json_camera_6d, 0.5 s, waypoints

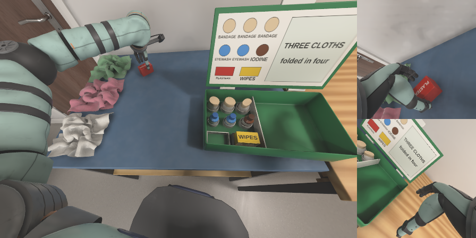R 477 -13 222, 7 51 86, 6 -86 50, 81, tips 13 -10 103, 18 88 105, 3 89 105. L -164 -265 572, 7 51 86, 60 67 -44, 61, tips 12 -3 104, 18 -77 105, 3 -77 105. Base. Head 14 43. Camera 1211, -7 -51 -86
{"right": {"position": [0.477, -0.013, 0.222], "rotation": [-0.995, -0.014, 0.095, 0.060, -0.861, 0.505], "gripper": 0.081, "thumb": [0.013, -0.010, 0.103], "index": [0.018, 0.088, 0.105], "middle": [0.003, 0.089, 0.105]}, "left": {"position": [-0.164, -0.265, 0.572], "rotation": [0.797, -0.543, 0.262, 0.600, 0.666, -0.443], "gripper": 0.061, "thumb": [0.012, -0.003, 0.104], "index": [0.018, -0.077, 0.105], "middle": [0.003, -0.077, 0.105]}, "base": [0.000, 0.000, 0.000], "head": [0.249, 0.749]}

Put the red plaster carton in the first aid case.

{"right": {"position": [0.477, -0.013, 0.222], "rotation": [-0.995, -0.014, 0.095, 0.060, -0.861, 0.505], "gripper": 0.081, "thumb": [0.013, -0.010, 0.104], "index": [0.018, 0.089, 0.105], "middle": [0.003, 0.089, 0.105]}, "left": {"position": [-0.163, -0.259, 0.582], "rotation": [0.798, -0.546, 0.257, 0.599, 0.668, -0.441], "gripper": 0.060, "thumb": [0.012, -0.005, 0.104], "index": [0.018, -0.075, 0.105], "middle": [0.003, -0.075, 0.105]}, "base": [0.000, 0.000, 0.000], "head": [0.249, 0.749]}
